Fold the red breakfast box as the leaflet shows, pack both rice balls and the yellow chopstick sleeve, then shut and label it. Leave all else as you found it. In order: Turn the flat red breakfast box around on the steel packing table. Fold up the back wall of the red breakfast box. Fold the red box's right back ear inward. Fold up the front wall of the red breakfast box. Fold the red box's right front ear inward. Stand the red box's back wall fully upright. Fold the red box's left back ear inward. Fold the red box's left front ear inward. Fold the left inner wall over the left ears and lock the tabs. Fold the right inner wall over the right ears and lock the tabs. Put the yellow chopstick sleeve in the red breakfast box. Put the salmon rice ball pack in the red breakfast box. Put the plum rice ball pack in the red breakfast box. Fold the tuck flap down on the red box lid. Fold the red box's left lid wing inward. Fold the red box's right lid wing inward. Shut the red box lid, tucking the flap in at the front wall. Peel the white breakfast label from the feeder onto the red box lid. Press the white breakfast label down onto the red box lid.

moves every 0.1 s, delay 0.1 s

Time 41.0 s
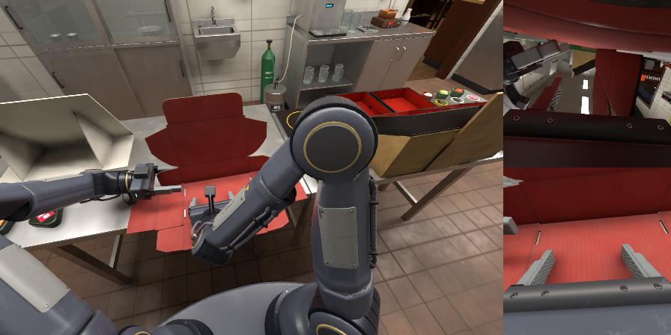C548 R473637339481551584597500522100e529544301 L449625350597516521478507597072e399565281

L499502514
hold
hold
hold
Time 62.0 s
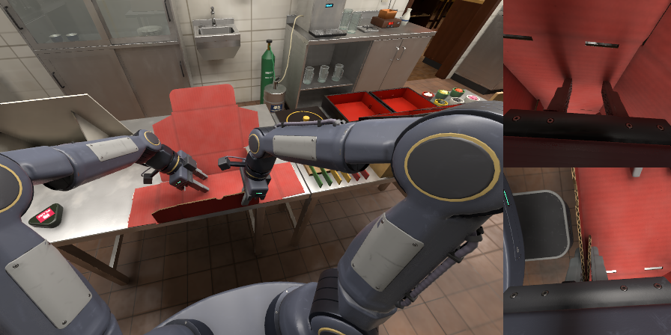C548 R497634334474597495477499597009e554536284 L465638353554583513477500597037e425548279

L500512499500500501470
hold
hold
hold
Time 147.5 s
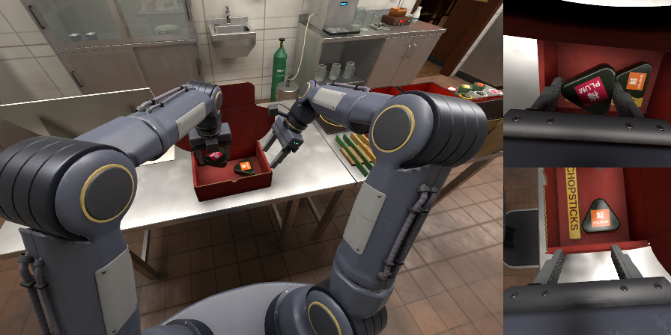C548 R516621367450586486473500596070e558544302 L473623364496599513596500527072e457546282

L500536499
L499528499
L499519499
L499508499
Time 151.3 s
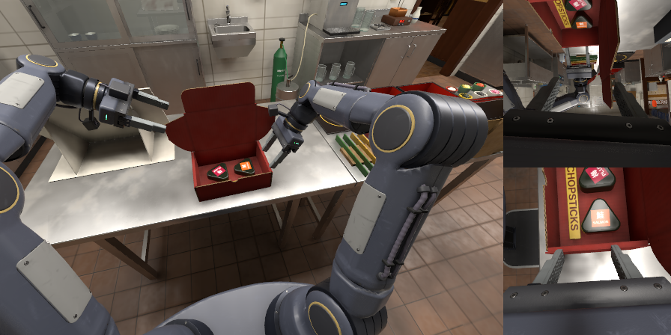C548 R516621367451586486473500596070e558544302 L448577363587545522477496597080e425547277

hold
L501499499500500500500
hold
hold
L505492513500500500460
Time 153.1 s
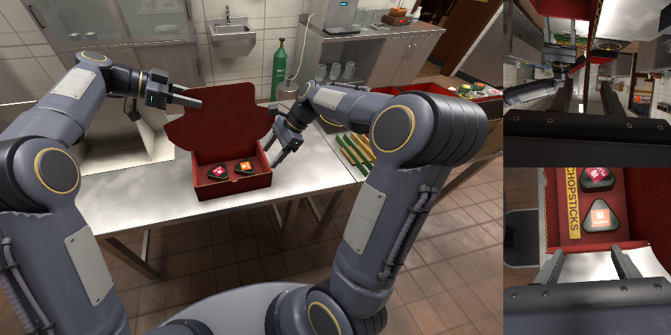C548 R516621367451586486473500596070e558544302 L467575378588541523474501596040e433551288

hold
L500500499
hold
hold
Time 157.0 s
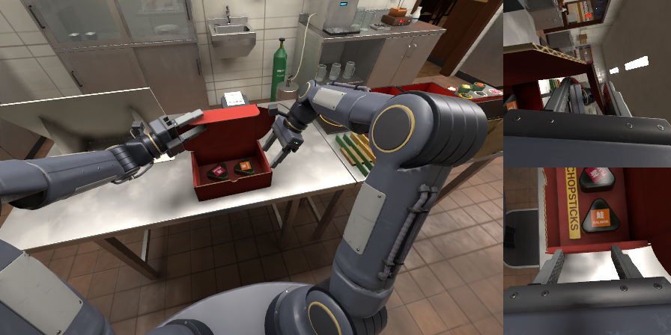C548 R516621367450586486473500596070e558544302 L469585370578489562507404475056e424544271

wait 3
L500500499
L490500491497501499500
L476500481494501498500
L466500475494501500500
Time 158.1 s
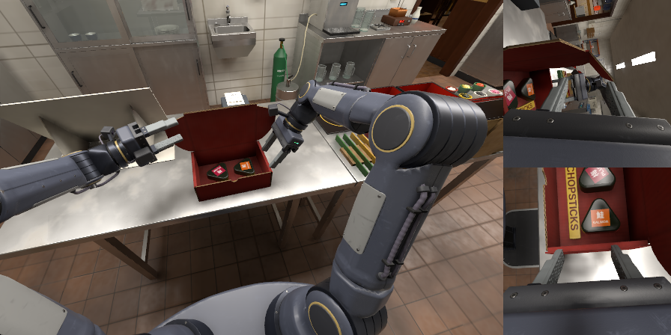C548 R516621367451586486473500596070e558544303 L451587359583499556518406472056e419543264

L476509498525513527500
L476509499525513527500
L477509500524513527500
L477510503524514528500
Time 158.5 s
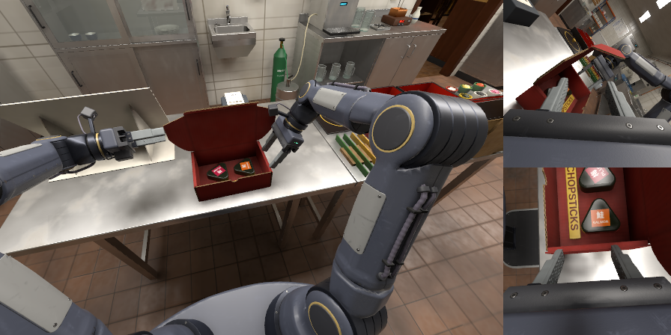C548 R516621367451586486473500596070e559544302 L441591358589517542542434437056e417546269

L476510507524513527500
L476514519523511527500
L478517532522509526500e502516531
L483519544518507523500
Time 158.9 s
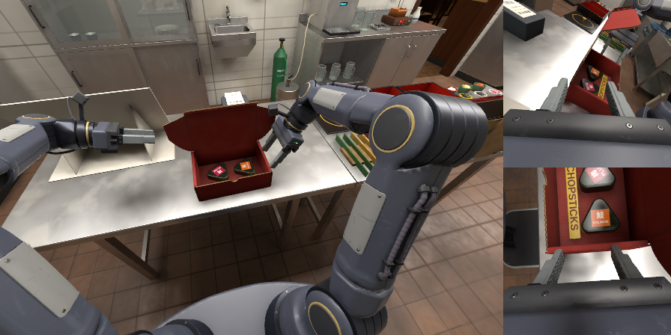C548 R516621367451586487473500596070e559544302 L431596366585538536547475415056e416551278

L488520551514505520500
L505517541510502512500
L524514526507500505500
L531507501503500500500
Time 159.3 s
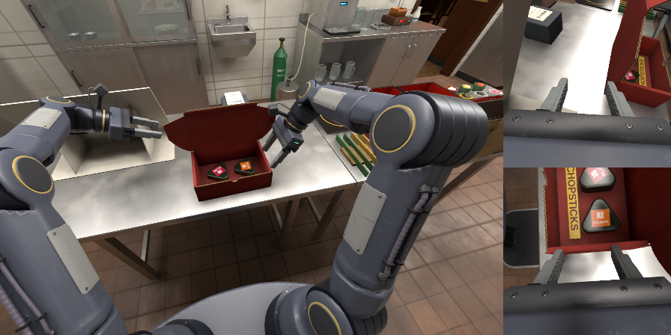C548 R516621367451586486473500596070e559544302 L432604382579548538545498411056e418558289

L527504483501501499500
L523501474501504498500
L523500474501506498500
L529501481501508497500
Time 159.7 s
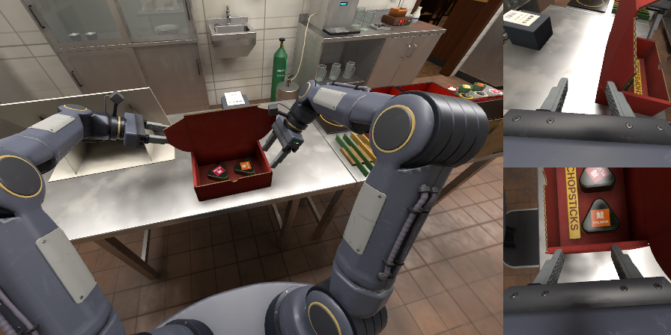C548 R516621367451586486473500596070e559544302 L442605374581546536541499409056e420553283

L535501490501509495500
L539503498501509495500e508505513
L540504503501508495500e510506516
L539505506501506496500e511506515
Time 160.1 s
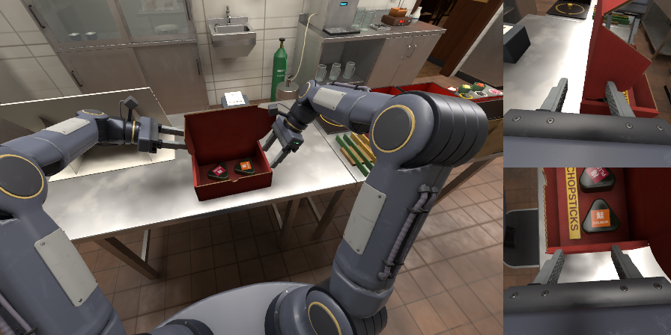C548 R516621367451586487473500596070e559544302 L456606372588540526529498404056e423553286

L536504507501503497500
L526503505
L511501502
hold
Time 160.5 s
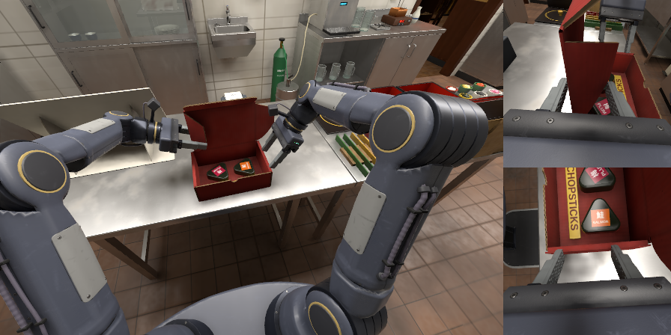C548 R516621367450586486473500596070e558544302 L466608374590538523526499403056e425555289

hold
hold
hold
L499500500
hold
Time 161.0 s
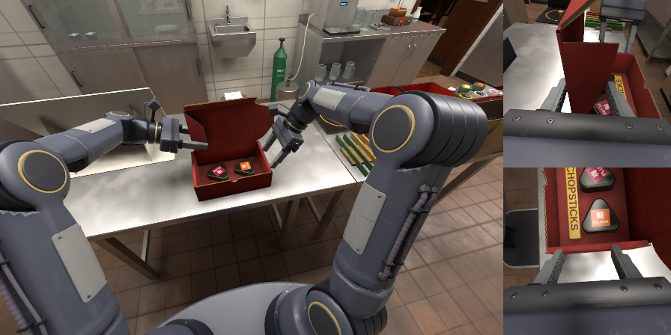C548 R516621367451586486473500596070e558544302 L466608374590538524526499403056e425555289

L499500500
hold
hold
L500499500500500500460
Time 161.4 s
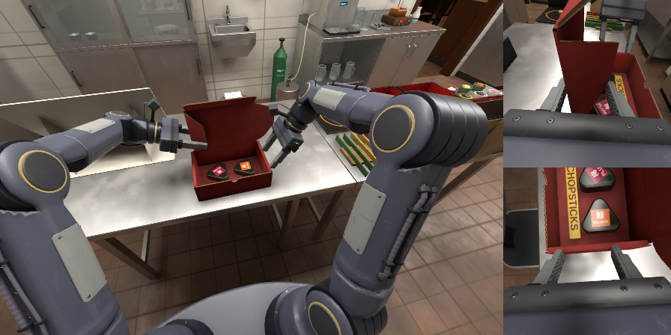C548 R516621367451586486473500596070e558544302 L466608374590538524526499403056e425555289

L500499501500500500460
L500499501500500500460
L500500501
L500500501
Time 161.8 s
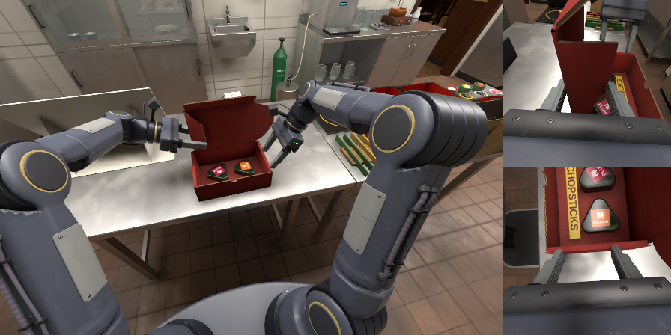C548 R516621367451586486473500596070e558544302 L466608375590538523526498403049e425555290

L499499501500500500460
R500505498 L499499500500500499490
L499499500500500499488
hold
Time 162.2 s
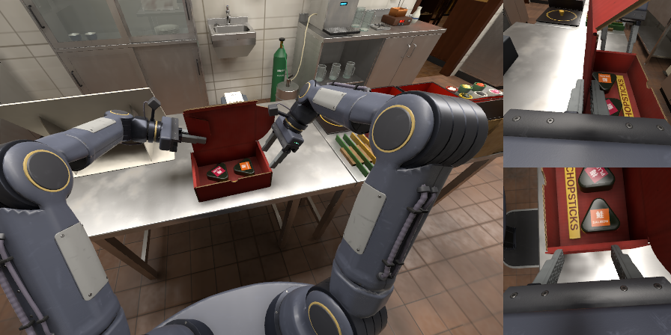C548 R516621367451586486473500596070e558544302 L466608375590537523526498403008e425556290

L500499501
hold
hold
L501500500
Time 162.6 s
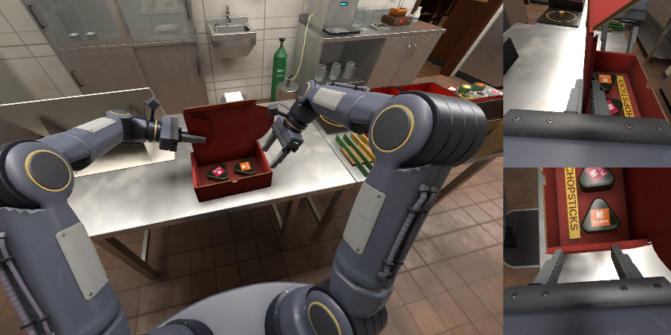C548 R516621367451586486473500596070e558544302 L465608376590537523526498403009e425556291

hold
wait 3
R500504498501500499486 L501500498500499500540
L500500496500499500540
L500500495499499500540
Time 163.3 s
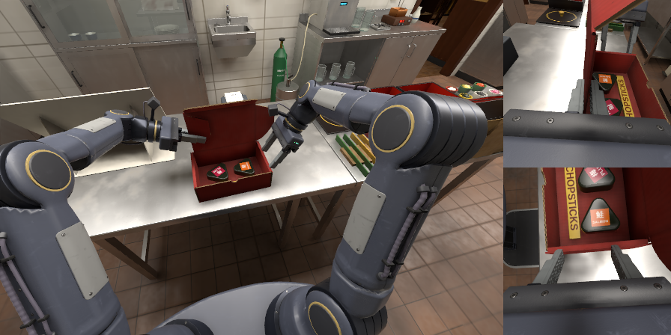C548 R516621367451586486473500596069e558544302 L465608375590537523526498403008e425556290

L497499494499499500540
L485497493499498501540
L469494493499496503540
L456494492498494504531
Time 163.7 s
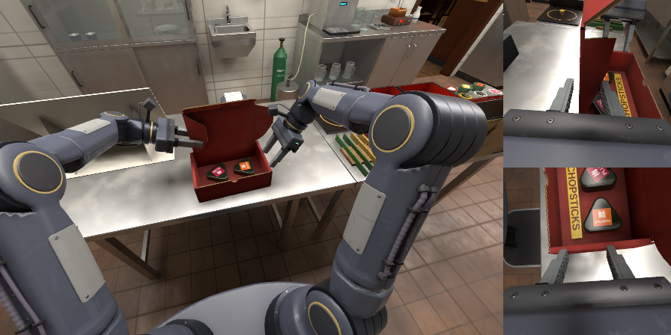C548 R516621366451586485473501596056e558544302 L459607373588539525529497404054e423554287

L455496488498494506500
R500504500501501499500 L468502476496497516500
L487508463493501526500e518475469
L502511454491504534500e528471464
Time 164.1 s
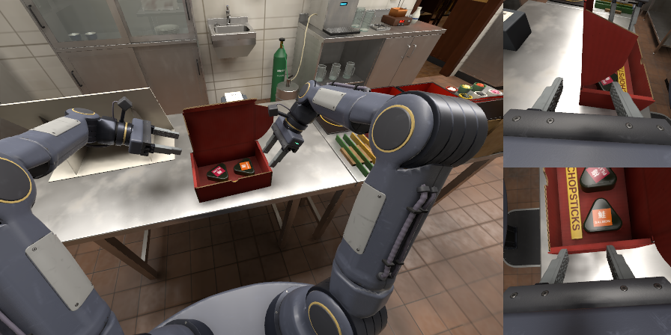C548 R516621366451586486473501596056e559544302 L447608364577558526533498406070e424548278

L510514455491506534500
L515517467493505528500
L518520480495504519500
L519521493497502509500
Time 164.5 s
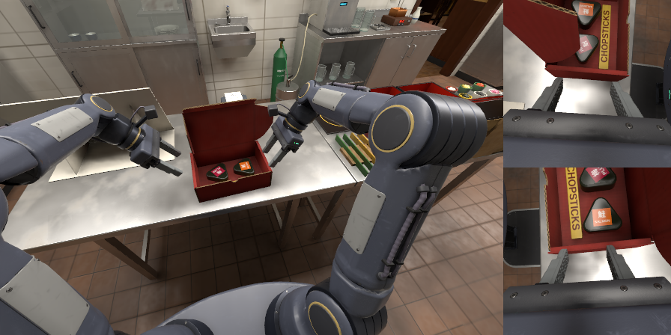C548 R516621367451586486473501596056e558544303 L451615350550585515528500404070e433541268

R500502501 L518520500499501503500
R504490502 L511517502
R510477506501501501500 L506514500
R519470518498503511500 L501507498
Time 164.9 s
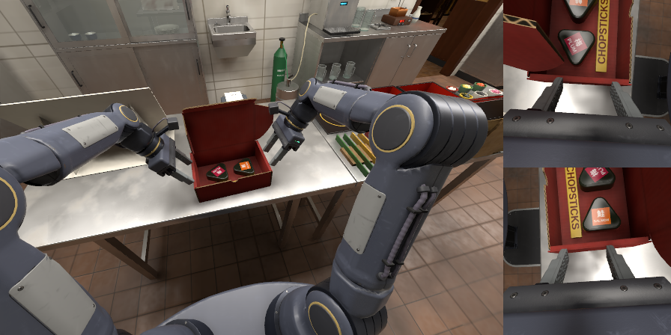C548 R518617368450586486473500596056e559543302 L456621351548586514527501404070e435541270

R526472531495506522500
R531476540493508528500
R530476543493508529500
R520479549494508525500
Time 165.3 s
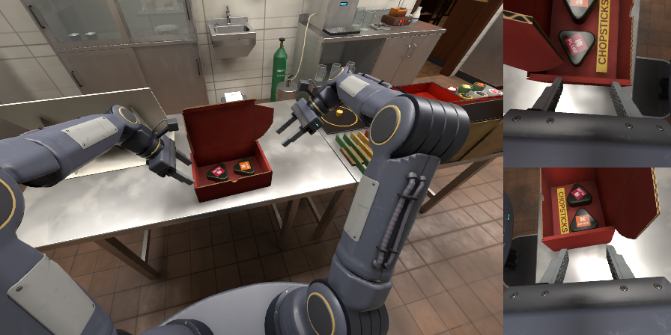C548 R529607383424563485482501598056e565553315 L456621351549586515527501404070e434541270

R507484554496508518500
R492491555498507509500
R480498551499506503500
R468504528500504501500
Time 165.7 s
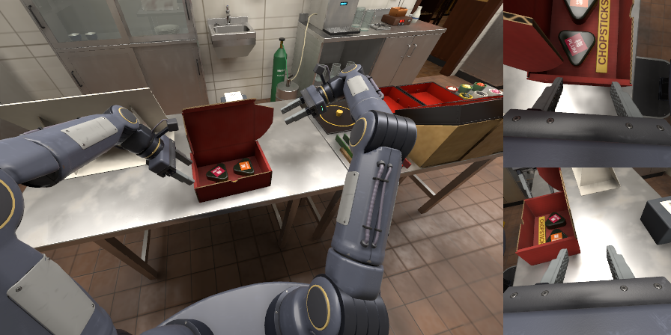C548 R528603404414550491491503600056e566572332 L456621351549586515527501404070e434541270

R463506504500503503500
R473503482501501503500e491473483
R487502470500498502500
R493500465500496501500
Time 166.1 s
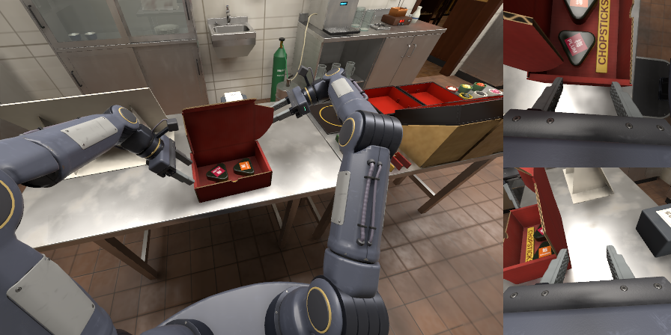C548 R517605400412547492492503600056e562565328 L456621351549586515527501404070e434541270

R491500467500494502500
R481500471500491503500
R473502476499490505500
R466504480498491505500
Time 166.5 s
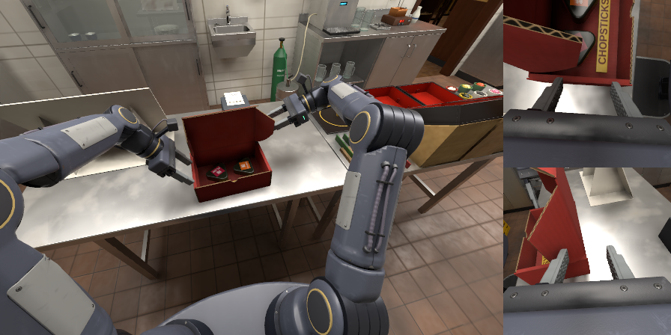C548 R512605389412543482481502598056e562560323 L456621351549586515527501404070e434541270

R464504484498492505500
R464505487499495504500
R466505489500497503500
R478502492
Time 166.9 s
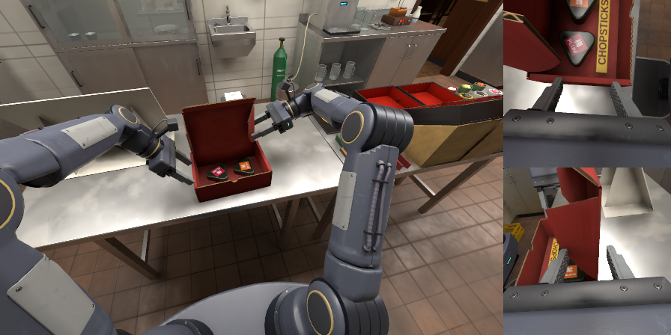C548 R498607383411537474473503596056e559560324 L456621351549586515527501404070e434541270

hold
R499499500
hold
hold
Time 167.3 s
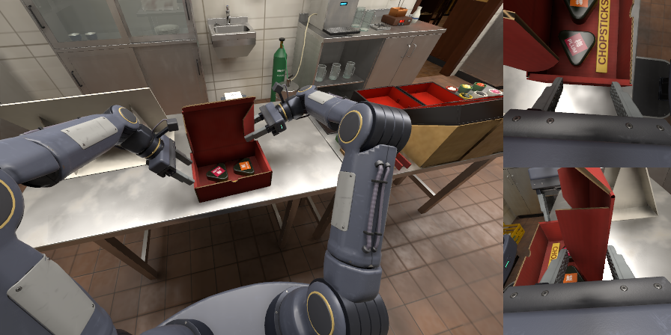C548 R496608383411537474473503596056e558560324 L456621351549586515527501404070e434541270

hold
hold
R500500500
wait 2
R500499500
hold
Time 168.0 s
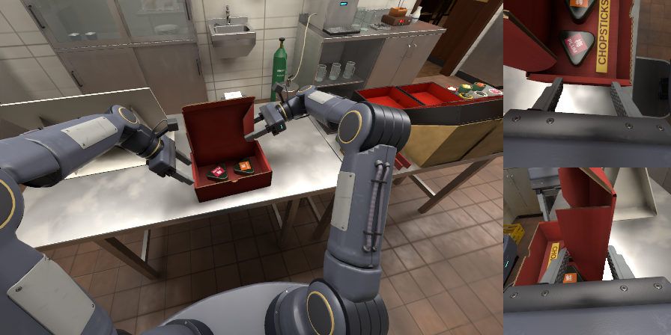C548 R496608383411537474473503596056e558560324 L456621351549586515527501404070e434541270

R499499500500500500460
R499499500500500500460
R499500500500500500460
R499500501
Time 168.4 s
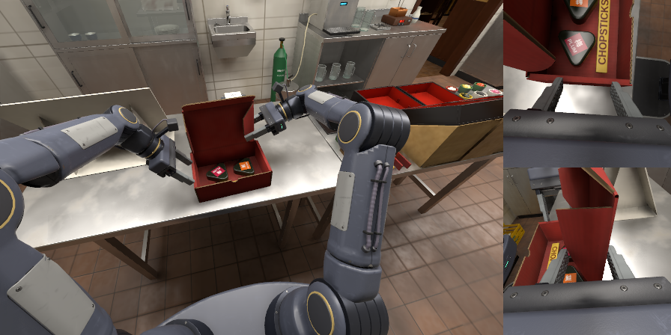C548 R496608383411537474473503596056e558560325 L456621351549586515527501404070e434541270

hold
R500499501500500500460
R500499500500500500490
R500499501500501500491
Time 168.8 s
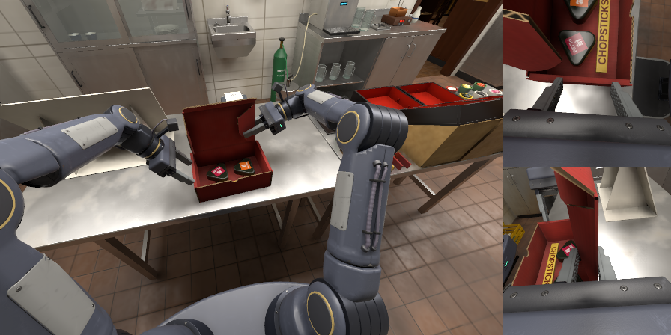C548 R495608384411537473472503596016e558561325 L456621351549586515527501404070e434541270

R500499501500501500492
hold
R499499501
R499499501500501500479
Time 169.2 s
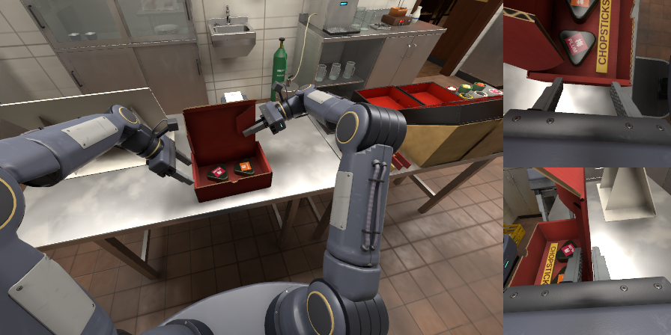C548 R495608384411537474473503596015e558561326 L456621351549586514527500404070e434541270

hold
R499500500
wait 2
R499500498501501500540 L500507498
R499500496501500500540 L500508498
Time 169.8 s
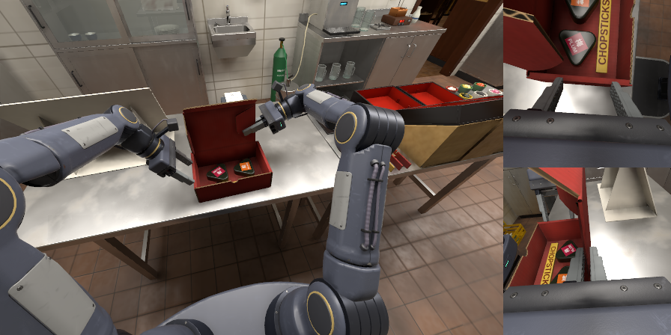C548 R495608384411537473472503596008e557562326 L456621351549586514527500404070e434541270

R499500495500500500540 L500510498
R501499495500500499540 L500511498
R514497501500501498540
R529494509501503497540e506500499
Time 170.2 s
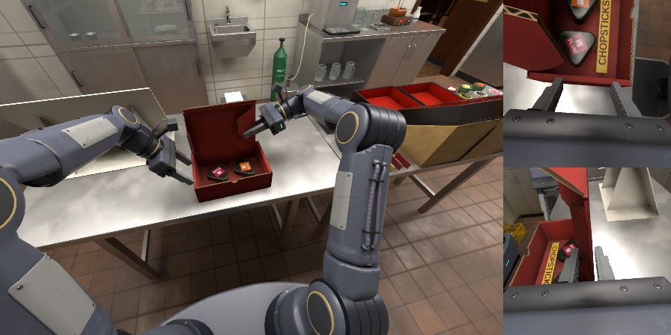C548 R496608383412538472471502596036e558561325 L456621351550586514527500404070e434541270

R542494515501506496529e510501499
R544492516499507496500e511502500
R539481514489509494500e509505503
R528468511478510494500
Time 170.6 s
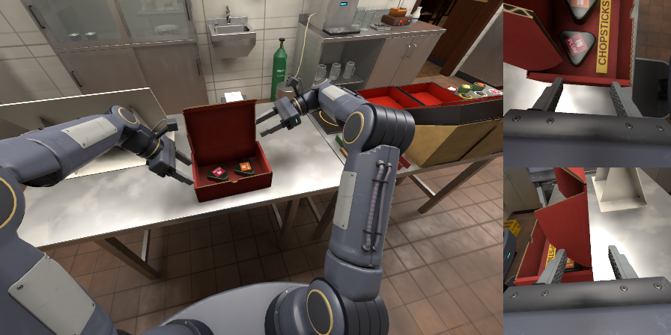C548 R512605389412542479479505598072e562562326 L456622351550585514527500404070e434541271

R511457507470511493500
R497452506467511493500
R480450505470511493500
R471455505475510493500
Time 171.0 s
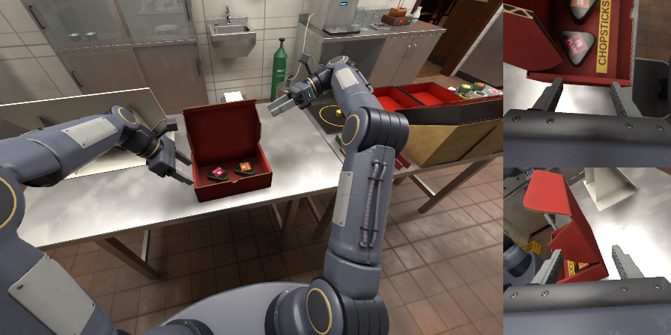C548 R516588393413542475496545589072e560567330 L456621351550585514527500404070e434541270

R476470503485506496500
R490489501494502499500
hold
hold
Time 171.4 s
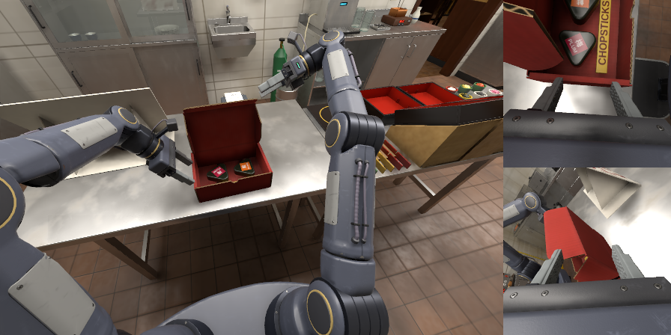C548 R509578394413542474506561579072e556570333 L456621351550585514527500404070e434541270

R478500494500501500500
R459501488
R460503479
R479507474500501500500
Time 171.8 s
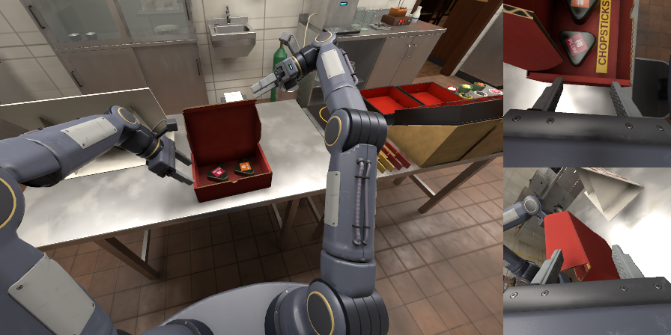C548 R499578391413542474506561579072e553562327 L456621351550585514527500404070e434541270

R497509469501501500500e505469467
R506511466502500500500e509472467
R509511466502499500500e511477469
R509512466503498501500
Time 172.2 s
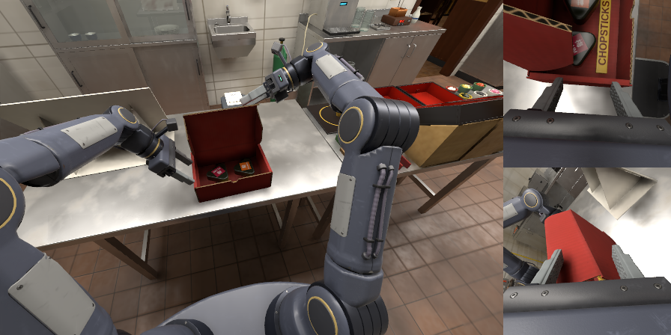C548 R497582378413542475506560580072e557550314 L456621351550585514527500404070e434541270

R507514466511494503500
R506516467521489505500
R505517467526487506500
R504518467528486507500
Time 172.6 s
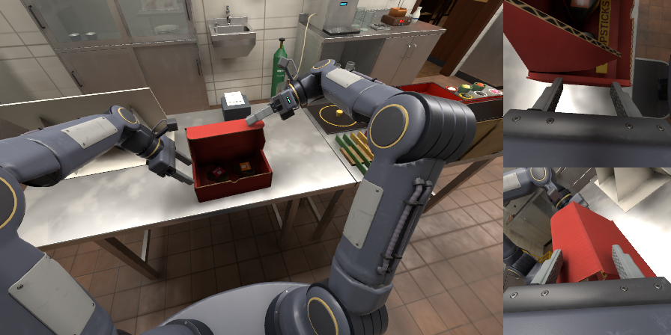C548 R500588365413542475495542591072e562545303 L456621351550585514527500404070e434541271

R503521471528487507500
R503525474529488507500
R502525480528491507500
R502523485526493507500
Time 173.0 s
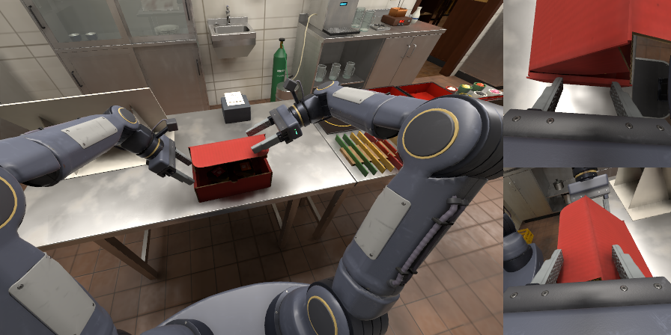C548 R502597354412542478476502597072e567542295 L456621351550585514527500404070e434541271

R501521492523496506500
R500518499519499504500
R498515506512500502500
R496512512
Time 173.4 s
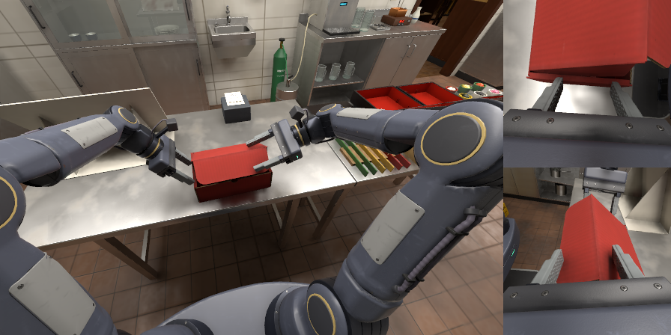C548 R502605352409540486474471592072e569542294 L456621351550585514527500404070e434541271

R495509515496500499500
R495508516490500497500
R496509514489500497500
R497511511492501497497
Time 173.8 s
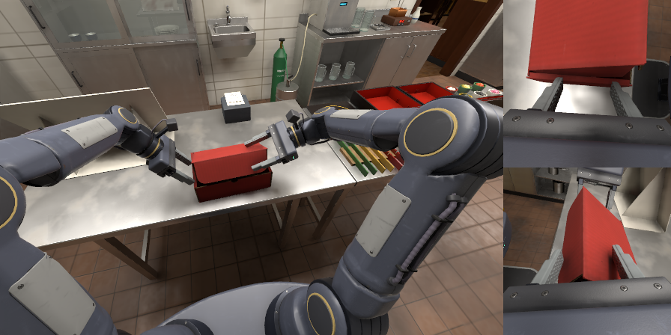C548 R500609357410541483472478594073e566545303 L456621351550585514527500404070e434541271

R499513504500501499509
R501512498507501501500
R501509496506501501500
R501504498502501500500
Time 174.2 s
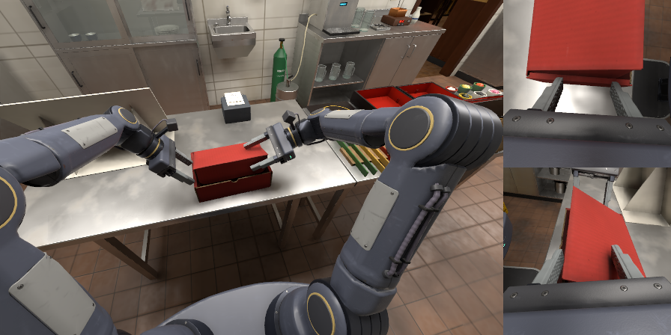C548 R500613358410541484473476593072e566546304 L456621351550585515527500404070e434541271

hold
hold
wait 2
R502502491492500497509
R505504482484500495500e496497497
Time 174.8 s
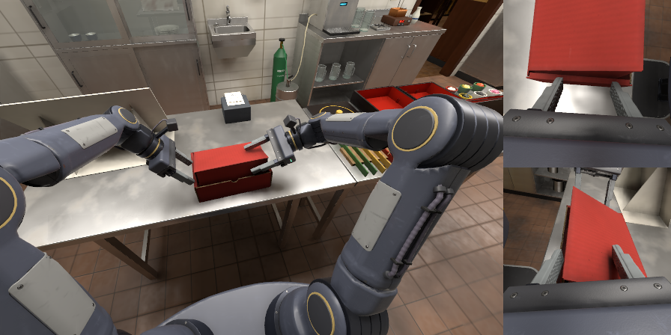C548 R501614357410541484473478594073e567546303 L456621351550585514527500404070e434541271

R507506476480500494500
R506505476481501495500
R505506481486500496500
R503507487491500497500
